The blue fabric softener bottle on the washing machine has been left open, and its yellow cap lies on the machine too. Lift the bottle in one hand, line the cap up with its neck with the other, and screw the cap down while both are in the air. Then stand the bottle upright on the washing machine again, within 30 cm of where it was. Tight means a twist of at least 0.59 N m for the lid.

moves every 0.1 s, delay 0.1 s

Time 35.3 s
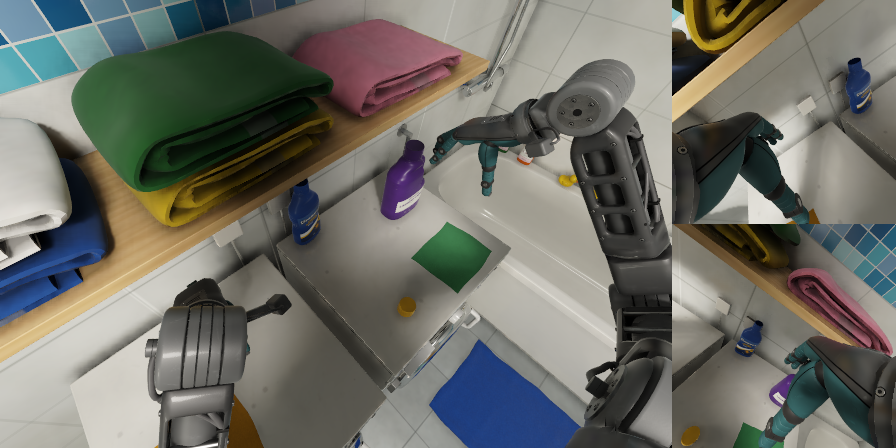C554 R564601356500600501434499575096t515488623i521606624m504606625r487607622e628614293 L459624291500600500566500425096t515512623i521394624m504394625r487393622e458639210

hold
B500498496
B500493485
B500486470
B501480456
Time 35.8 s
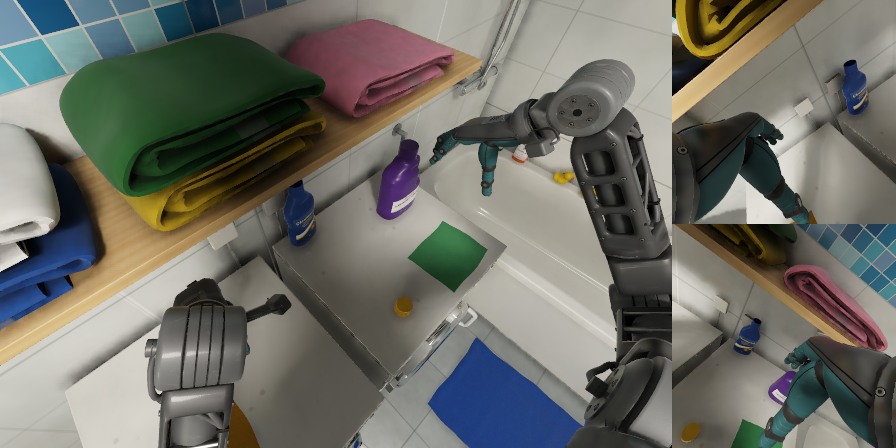C554 R564602356500600501434499575096t515488623i521606624m504606625r487607622e628614293 L459624291500600500566500425096t515512623i521394624m504394625r487393622e459639210

B502474444
B503469435
B504466428
B506466425
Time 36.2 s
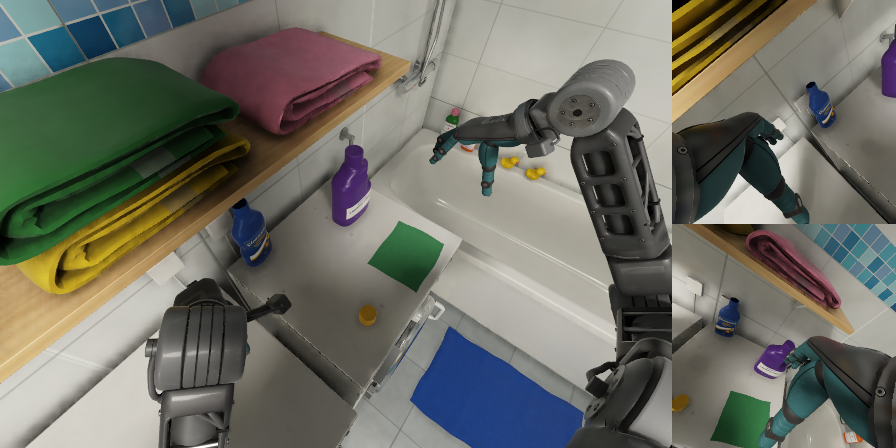C553 R564601356500600501434499575096t515488623i521606624m504606625r487607622e628614292 L459624291500600500566500425096t515512623i521394624m504394625r487393622e458639210

B509467425
B510469430
B510472437
B510477446
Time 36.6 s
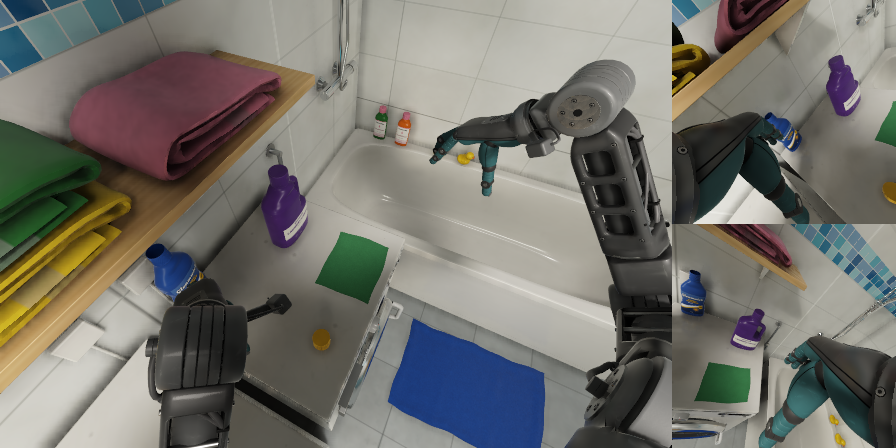C553 R564601356500600501434499575096t515488623i521606624m504606625r487607622e628614292 L459624291500600500566500425096t515512623i521394624m504394625r487393622e458639210

B508483458
B505489473
B503495488
hold
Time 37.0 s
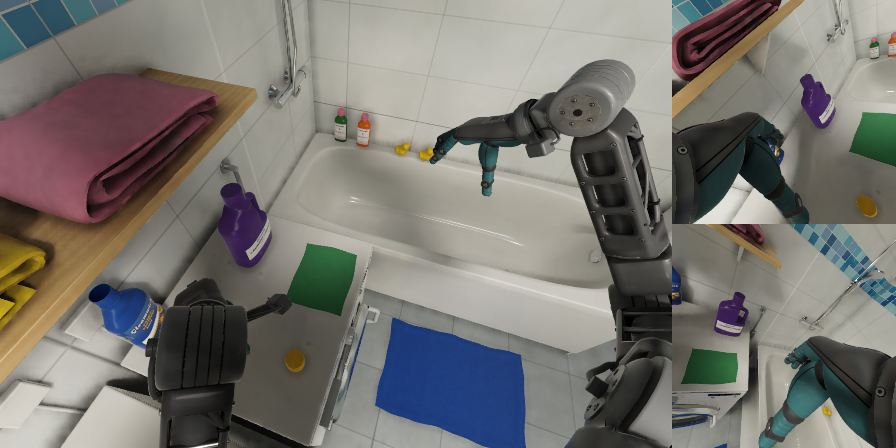C553 R564601356500600501434499575096t515488623i521606624m504606625r487607622e628614292 L459624291500600500566500425096t515512623i521394624m504394625r487393622e458639210

hold
hold
hold
hold
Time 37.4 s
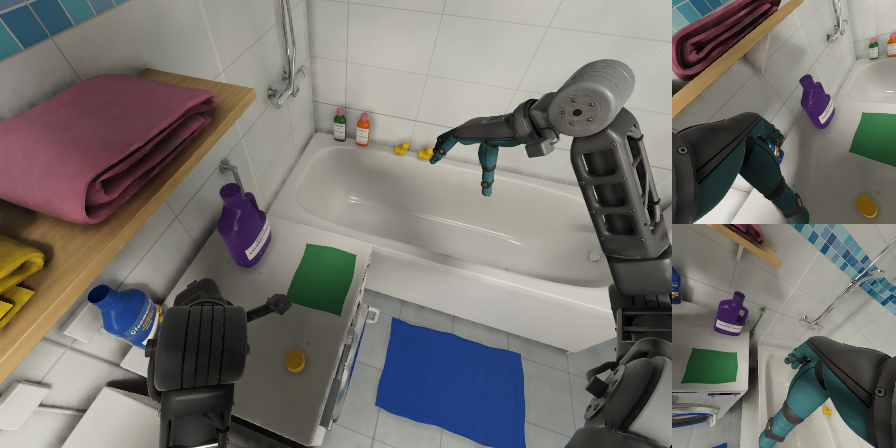C554 R564601356500600501434499575096t515488623i521606624m504606625r487607622e628614293 L459624291500600500566500425096t515512623i521394624m504394625r487393622e458639210

R497503498500498500500t500510501i500490501m500489500r500489500 L498502500501499499500t500496501i500505501m500505500r500505500e496500498
R494506496500496500500t500512501i500488501m500488500r500488500 L496505501501498499500e492500496
R488512493500492500500t500513501i500487501m500488500r500489500 L492508501502497498500i500507501m500505500r500505500e489501492
R483517490500488500500t500504501i500499500m500499500r500495500 L489512502504495496500t500494500i500505500m500505500r500505500e491504488
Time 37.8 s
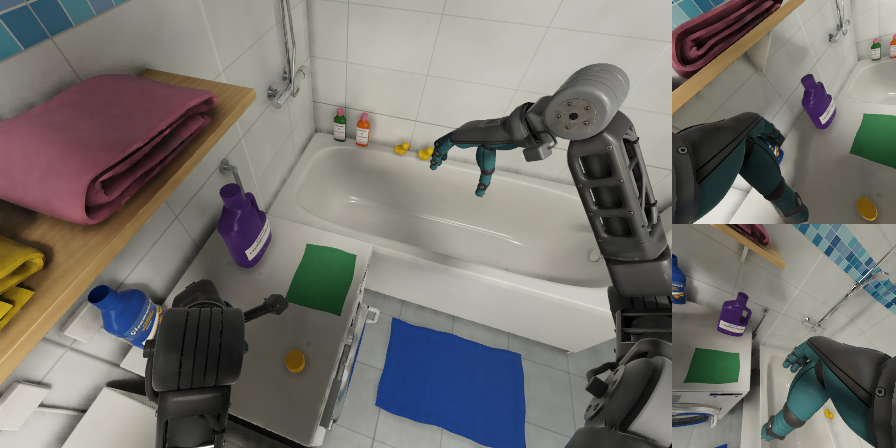C553 R561604355500600501429499571079t515500624i521593626m504595625r488595622e628615292 L457626291501600502568500427094t515508624i521400625m504399625r488398622e456639208

R477524486500484500500t500514501i500493501m500496500r500495500 L485517503506493494500t500496500i500502500m500501500r500505500e487505483
R472529483500480500500t500503500i500499500m500499500 L482522504507492493500t500490502i500503501m500502500e480504479
R467534481500477500500t500514500i500492500m500495500 L479524504508491493500t500499500i500501500e476502475
R464536479500475500500t501522497i500487499m500492499 L477526505509490493500t500491501i500505500m500503500e476501473
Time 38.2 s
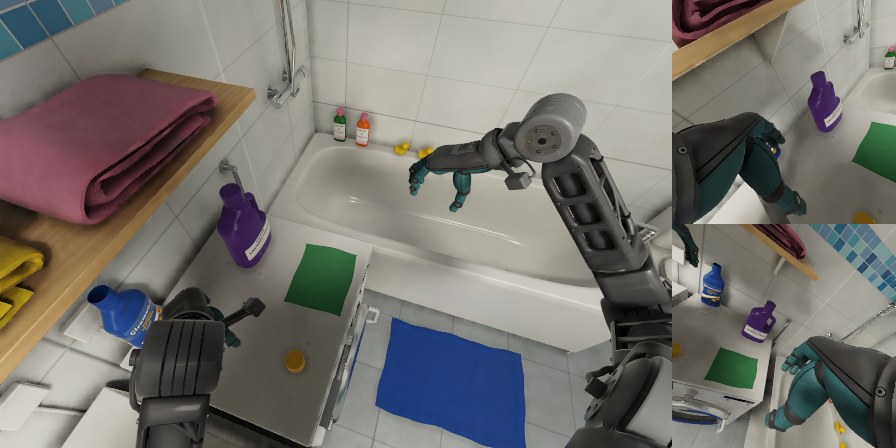C554 R550616348500600501413500549067t515508625i521589626m504592625r488590622e627619289 L450634293510599512576501435082t515500625i521404626m504401625r488403622e448641200

R464537478499475500500t500500499i500501500m500498500 L477527505509490493500t500486500i500508500m500505500e477499473
R464537478499474501500t500488499i500505499 L477528505509490493500t500483501i500509501m500506501e485502474
R464537479500474501500m500502500 L477527504510489493500t500508499i500495500m499500500e497507475
R464537478500475501500 L478527504510489493500i500492499m500498500
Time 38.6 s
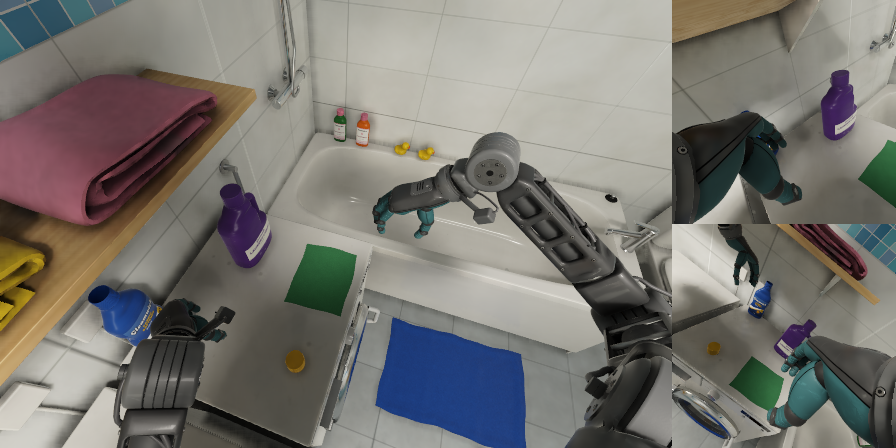C554 R535631338500600500401500513067t515507624i521589625m504589625r488590622e625620290 L441645296516595527585500447065t515489626i521411627m504406626r488403622e443642189

R464537478500475500500i500501500 L477527504511489494500
R464537478500474500500 L476526503511490495500
R465538478500474500500 L473524501511489495500
R465538476500474501500 L471522498511489495500
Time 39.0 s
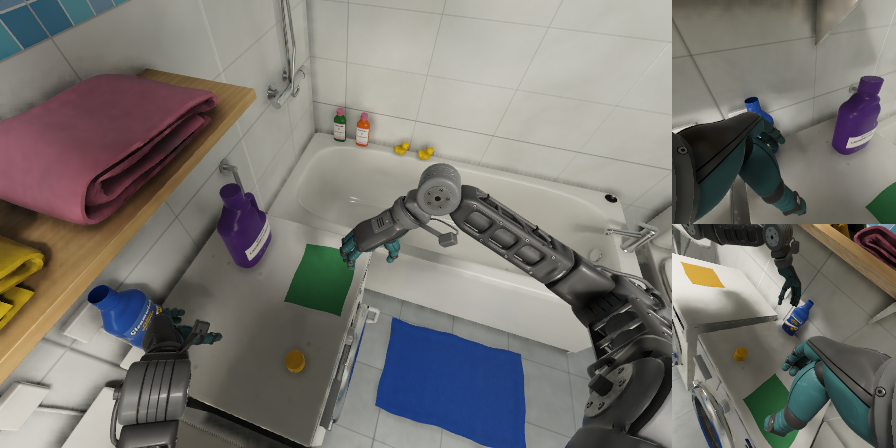C554 R520647329501600501403501476070t515504624i521590625m504589625r488590622e618621297 L431656298518588544592500461084t515503624i521404625m504404625r488403622e446646180

R466538474499474501500e468519508 L468520495512489496500
R467538473499473500500e464521506 L465518492512489496500
R468539473500473500500 L463515490512489497500
R469539473500473500500 L461514488512489497500
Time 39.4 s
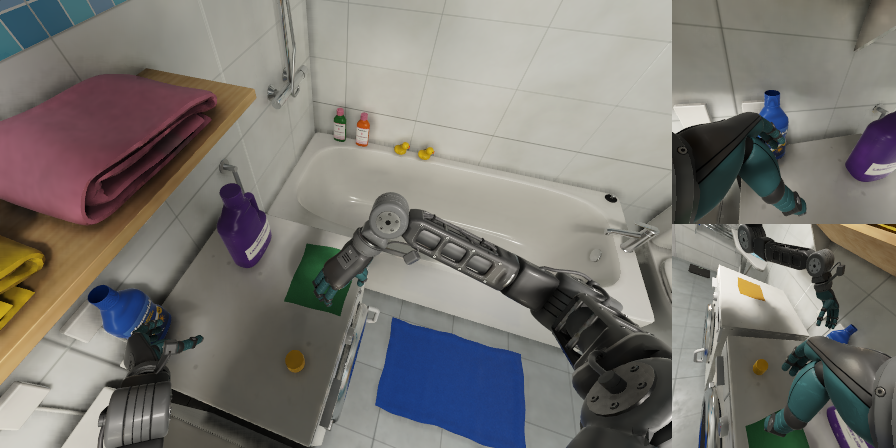C554 R506664318500600500420500440070t515504624i521590625m504589625r488590622e603629300 L416663295515578561597500476084t515503624i521403625m504404625r488403622e449648172

R469539472500473500500 L461514487513489498500e505502483
R468538472500473501500 L460514487513489498500e506502486
R469538473500473501500 L461514488513489499500e509503491
R470538474500474500500 L463514489512489499500e511504496
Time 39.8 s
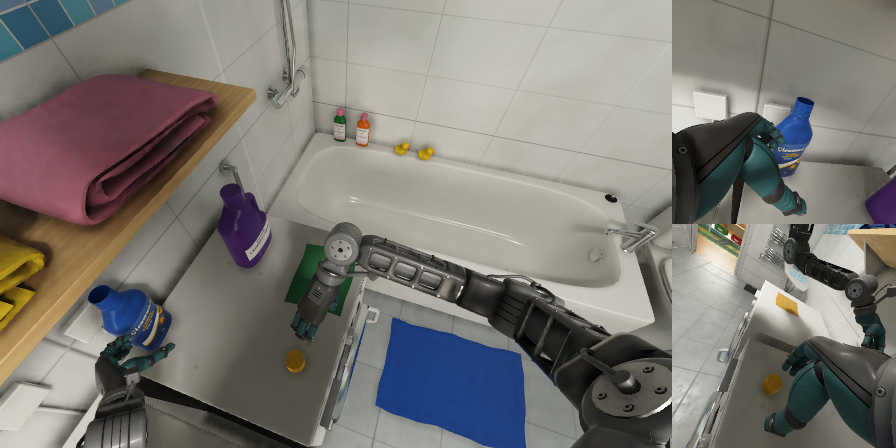C554 R493680306500600500449500414070t515504624i521590625m504589625r488590622e586635300 L399669290506564576600501492084t515503624i521403625m504404625r488403622e452649166

R471536475500475500500 L465513489512489499500
R473533477500477500500 L467511490511490500500
R479527481501481500500 L473510492509492500500
R484521485501485500500 L479508494507494500500
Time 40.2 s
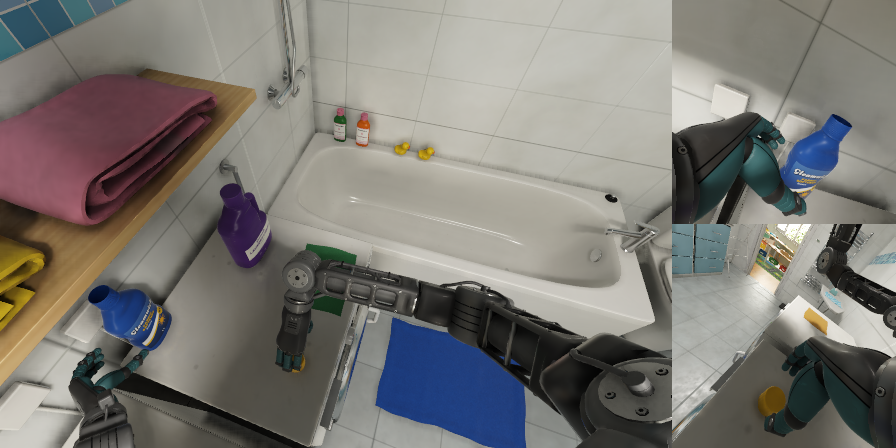C554 R482694296500600500480500402070t515504624i521590625m504589625r488590622e568638298 L385673286495552585600500505084t515503624i521403625m504404625r488403622e457650167

R488514490500490501500 L486505496505496500500
R493509494500494500500 L491503498503497500500
R497504497500497500500 L496502499
hold
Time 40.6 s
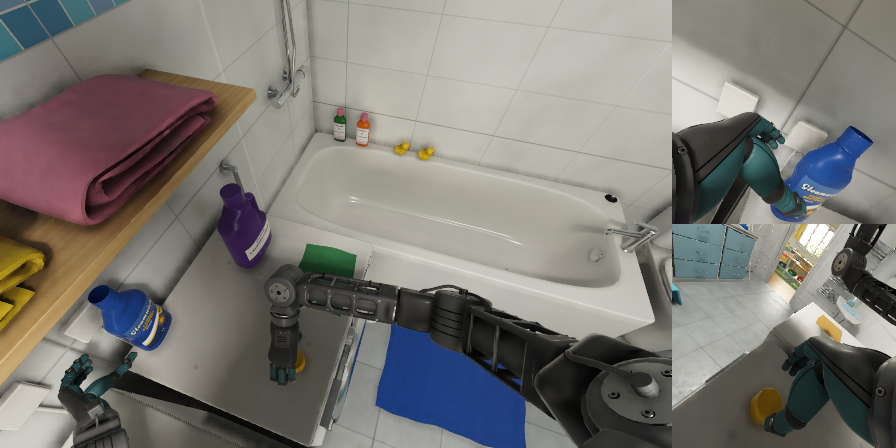C554 R478699293500600500491500400070t515504624i521590625m504589625r488590622e561638297 L381674285492547588600500510084t515503624i521403625m504404625r488403622e459651169

hold
hold
R500502501 L498502506
R499506502 L496504513500501500500e488497508
R498510503 L494507524500503500500e478493515
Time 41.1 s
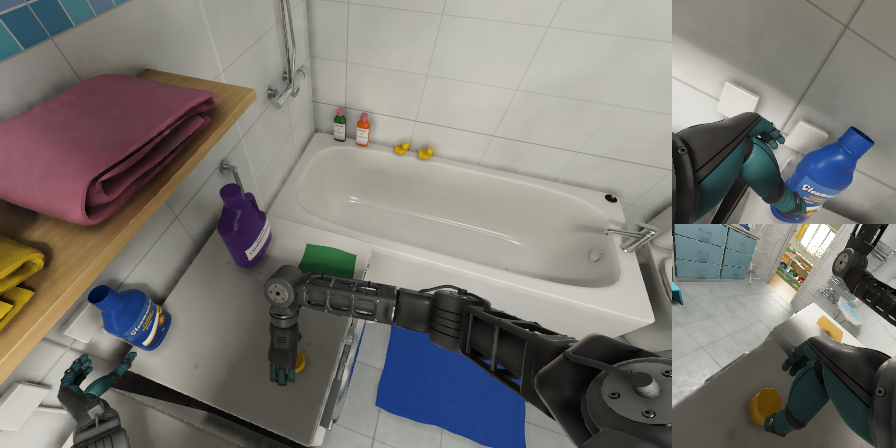C554 R478699293500600500491500400070t515504624i521590625m504589625r488590622e561638297 L380675286491547588600500510084t515503624i521403625m504404625r488403622e457650171

R498514504 L491510530500504500500e479491524
R499516503 L492510534500504500500e485491531
R500518503 L496510534500504500500e489491532
R500517501 L497508530500503500500e492491529
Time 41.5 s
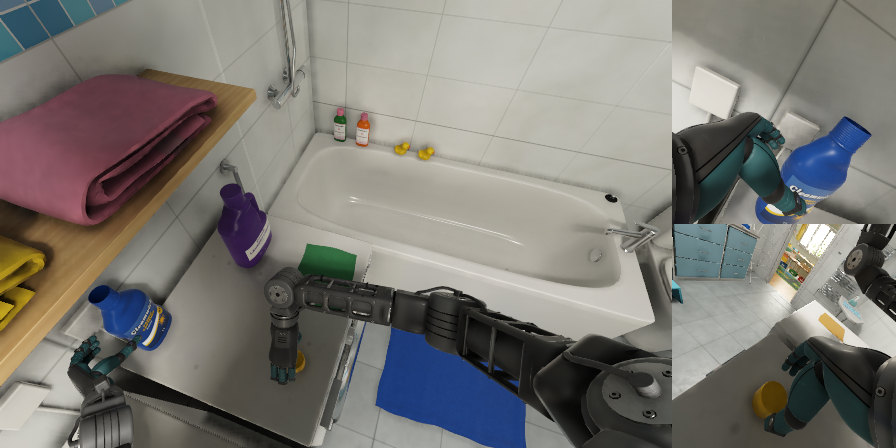C553 R478705295500600500491500400070t515504624i521590625m504589625r488590622e558638296 L377679299496547588600500504084t515503624i521403625m504404625r488403622e450647182

R499516500 L499507525499502500500
R500513500 L501505521499502500500
R501510500 L502504517
R500507500 L501502512
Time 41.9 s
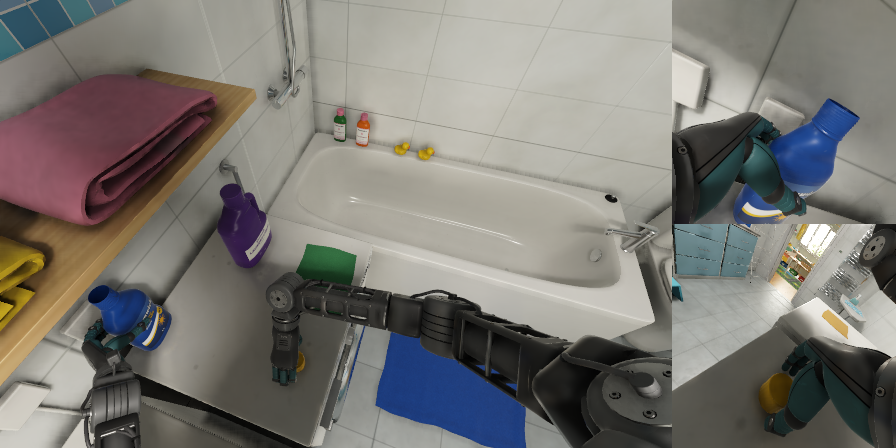C554 R478712295500600500491500400070t515504624i521590625m504589625r488590622e556639295 L377682309499548588600500501084t515503624i521403625m504405626r488403622e448644192

R500505500 L500501508
L499500505m500497500
hold
Lm500495499
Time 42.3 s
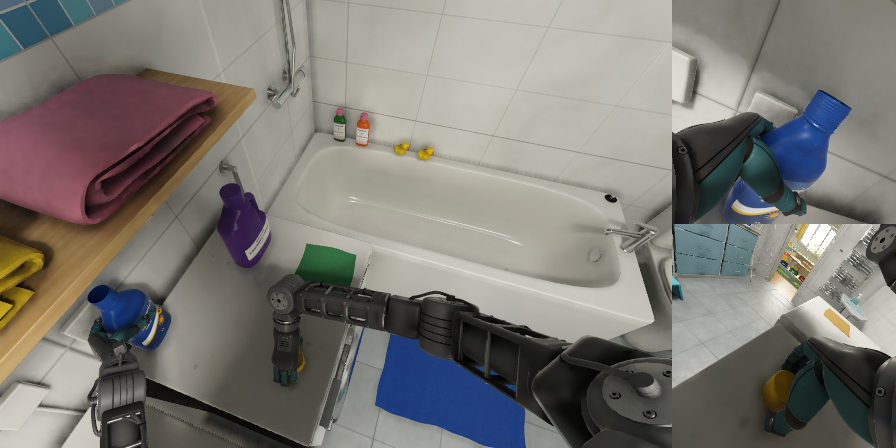C554 R478713295500600500491500400070t515504624i521590625m504589625r488590622e556639294 L377683312499548588600500501083t515503624i521403625m504407626r488403622e449643195

hold
Lm501495499
Lm501494499
R498500501 L498499500m501494500
Lm501493500
R498499500
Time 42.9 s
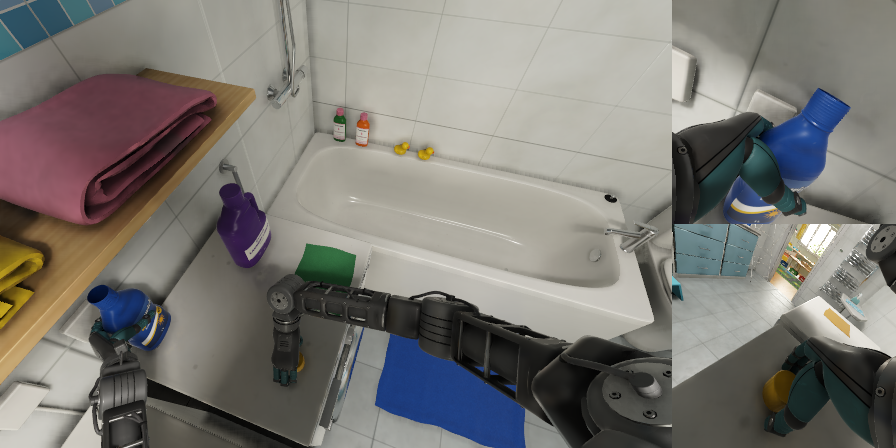C554 R477713295500600500491500400070t515504624i521590625m504589625r488590622e556639294 L377683312499548588600499501083t515503624i521403625m504405625r488403622e449643195

hold
Lm501493499
hold
Rt500513500i500487500m500488500r500488500 Lt500495500i500501500m500503500r500505500
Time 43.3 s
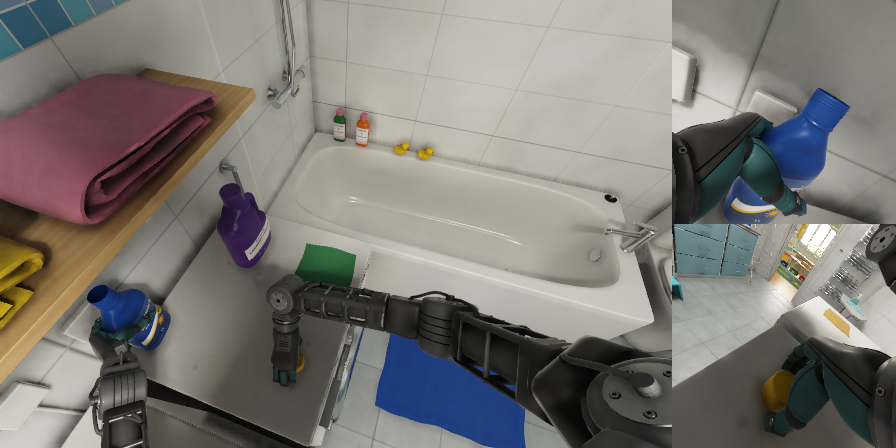C554 R477713295500600500491500400070t515504624i521590625m504589625r488590622e556639294 L377683312499548588600499501084t515503624i521403625m504405626r488403622e449643195

R499499501 L496498500m500504500
Rt500513500i500488500m500488500r500488500 L495498500t500495500m500499500r500505500
R500498500t500507500i500497500m500499500 L496498500t500496500r500505500
Rt501517497i500492499m500497499r500496500 Lt500496500r500505500
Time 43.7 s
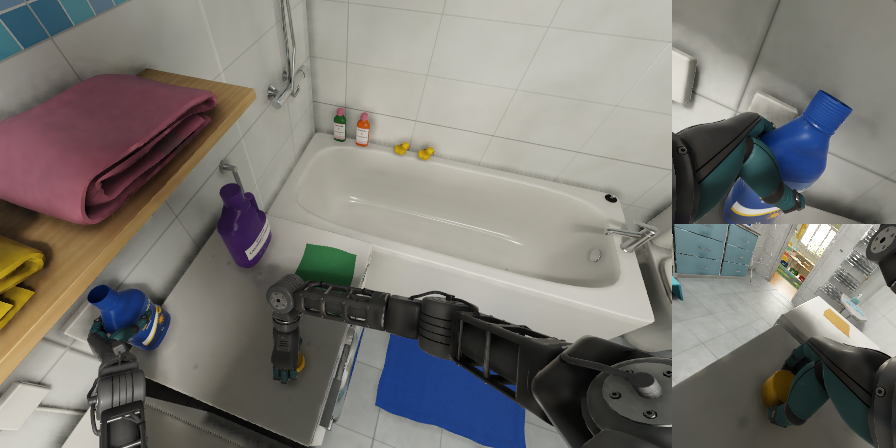C554 R477713295500600500491500400046t515516624i521577625m504577625r488577622e556639294 L377682312499548588600499501075t515497625i521405625m504409626r488409622e448643195

Rt502528493i499485497m500494498 L497498501t500496500r500505500
Rt502528493i499483497 Lt499496500r499500500
Rt502525493i499481496m500490498r500496500 Lt499496500r500499500
Rt502522495i500484497m500491499 Lt500496500i500499500
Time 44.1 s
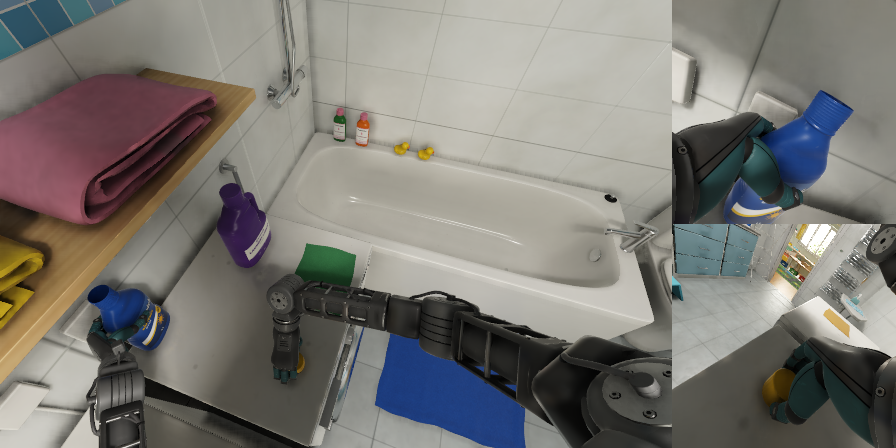C554 R478713295500600500491500400042t515520624i521578625m504577625r488574622e556639294 L376682312499548588600499501070t515492625i521405625m504410626r487410621e448643195

Rt502518496i500486498m501493499 Lt500496500
Rt501515497i500488498m501494499 Lt500496500
Rt501512498i500490499m500496499 Lt500496500
Rt500509499i499492499m500497499
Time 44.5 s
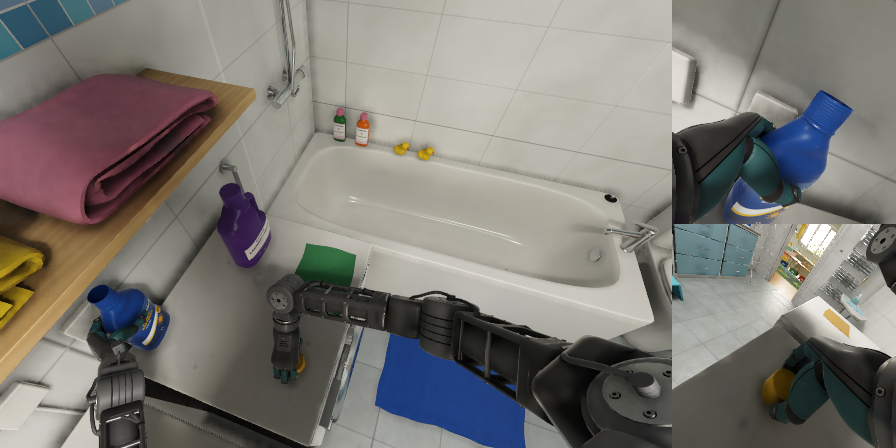C554 R478713295500600500491500400043t515519624i521578625m504577625r488571622e556639294 L376682312499548588600499501066t515488625i521405625m504410626r488410621e448643195

R499499501t500507499i499493499 Lt500501500i500501500m500500499
R499497501i499494499 L497497501t501490499i500508501m500504499r500502500
R499494501i500493499m500498500 L498495501t501477496i500514501m501507499r500504500
R499489500 L500490500501502501500t502468493i500518500m501508499r500505500
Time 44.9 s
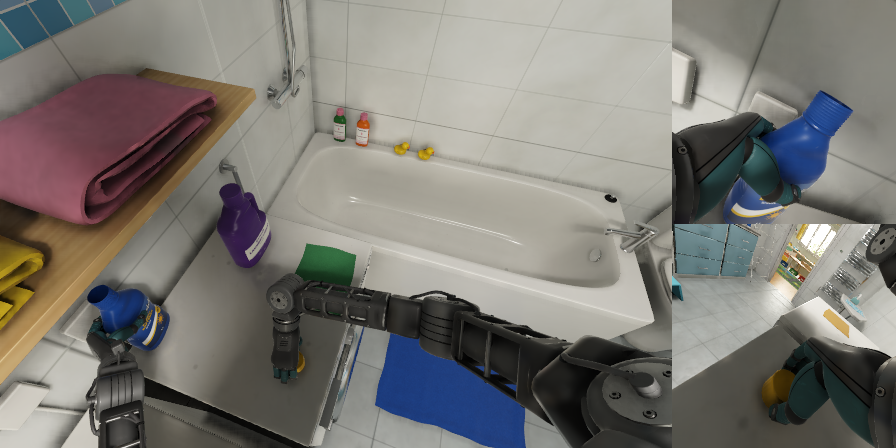C554 R477711295500600500491500400044t515518624i521577625m504576625r488571622e556639295 L376682312499548588600499501061t515486624i521411626m503411625r487411621e448643195

R499481500t501510499i500492499 L502484500i500514500m501509499r500505500
R499472501500498500500m500497499 L508479499501503501500t505469493i500516499m501513499
R499463502500494500500 L518477498500505500500r501506500
R499457501500489500500 L530480496500508500500
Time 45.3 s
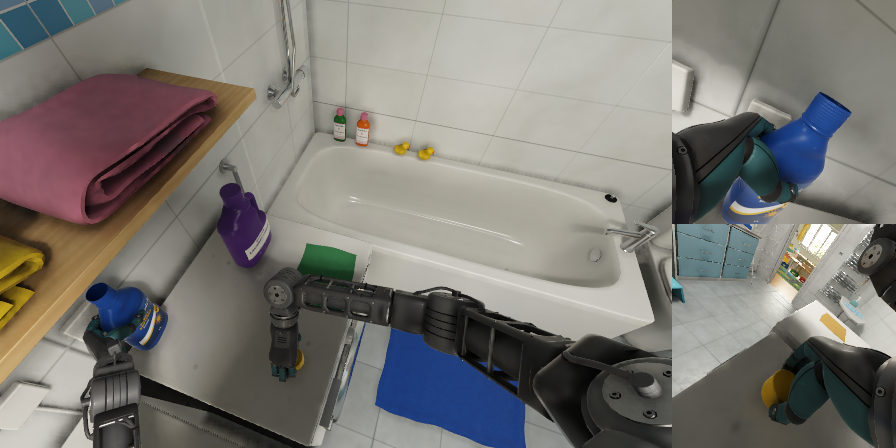C554 R477700295500600500495500400044t515518624i521577625m504576625r488571622e559637297 L381676311503548588600500497058t513485624i521412626m503411625r487411622e446644189

R498453500500486500500 L539484494501511500500e492503470
R498451500500483500500 L546489493501513500500e492502469
R498449500500481500500e488478522 L549490493500513500500e493501471
R498448501500481499500e487469530 L550489493500513500500e493501474
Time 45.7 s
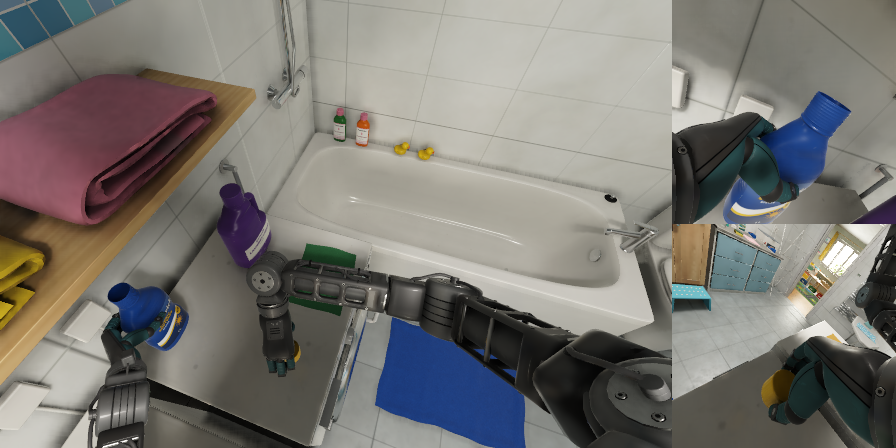C554 R477680294499600501519501402044t515518625i521577625m504576625r488571622e556631304 L400671309517548586598500481058t514485624i521412626m503412625r487412622e444645177

R499448502500481499500e486462533 L550489493501514500500e493499476
R498449500499481499500e485459530 L551489493501514500500t506469492r500505500e493498479
R499449500499481500500e484456527 L551490493501514500500e492496482
R498449501499481500500e484454523 L551490494501513500500e492496485
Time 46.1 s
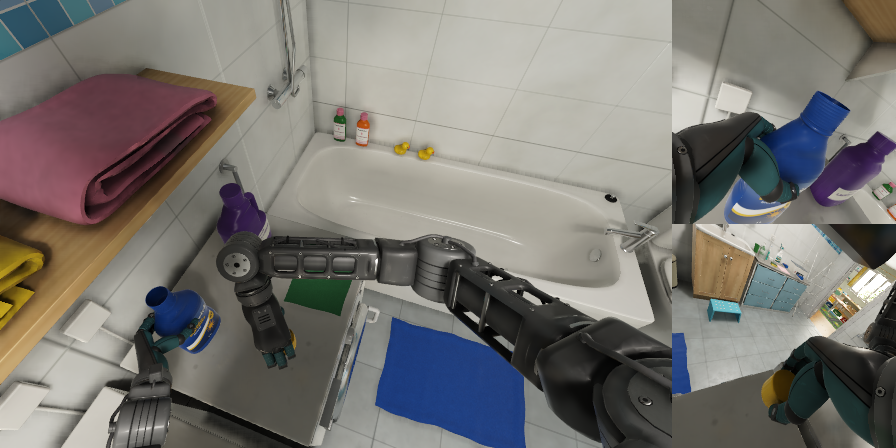C554 R477658294500600500545501411044t515518625i521577625m504576625r488571622e550614317 L422668306534548581592500462058t515485624i521412626m503412625r487412622e442645168

R498449501500481500500t500509498i500493499m500498500e483451520 L550490493500513500500e492495488
R498449501500481499500e483449516 L550490493500514500500e492495491
R499448501500481499500e484448512 L550490493500514500500e492495493
R499452501499481500500t501510499i499493499e485450508 L548490494501513500500e493496496
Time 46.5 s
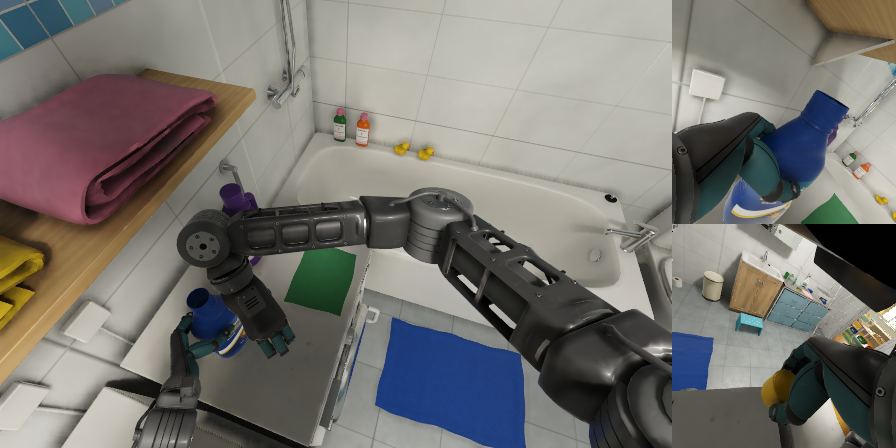C554 R476636294500600501568500427044t515518624i521577625m504576625r488571622e543593324 L444665303548548573584500445058t515485624i521412626m503412626r487413622e440643163

R499459502499480500500t501512498i499492499m501497499e486454504 L545491495501511500500e495497498
R499470503500481500500t501513498i499491499e487459501 L539493494500509500500e497499499
R499481505500481500500e490466499 L533494494500508500500
R499492507500481499500e490474497 L527495495500506500500
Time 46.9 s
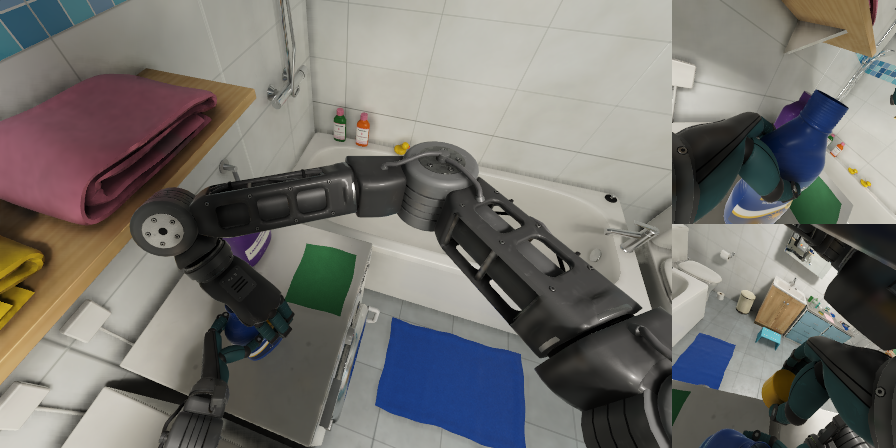C554 R476623295500600500586500449043t515518624i521577625m504576625r488571622e538575325 L462662300558548566575500434058t516485624i520412626m503412626r487413622e439643163

R499498508500481499500m500497500e492477496 L524495496501504500500
R499501508500482500500e492481496 L522496496501503499500t503469492
R500501508500484500500e495485497 L519496496500503499500
R500501506500487500500t501511499i500492499e498488498 L514497497500503500500
